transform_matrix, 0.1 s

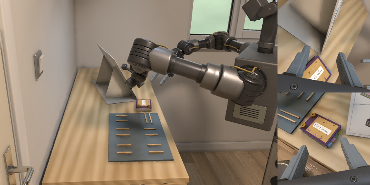R 601 -143 941, 20 76 -62, 97 -26 0, 60. L 669 14 957, 54 -60 -59, -38 -80 46, 50. Base. Camera -55 1259 1483, 45 -81 -37, -87 -50 4
right matrix: 0.161 0.966 0.204 0.601 0.596 -0.260 0.760 -0.143 0.787 -0.001 -0.617 0.941; gripper: 0.060
left matrix: 0.753 -0.382 0.536 0.669 0.022 -0.799 -0.601 0.014 0.658 0.465 -0.592 0.957; gripper: 0.050
base: 0.000 0.000 0.000

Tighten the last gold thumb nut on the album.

right matrix: 0.161 0.966 0.203 0.601 0.596 -0.259 0.760 -0.143 0.787 -0.001 -0.617 0.940
left matrix: 0.672 -0.498 0.549 0.686 0.015 -0.732 -0.681 0.012 0.741 0.466 -0.484 0.964
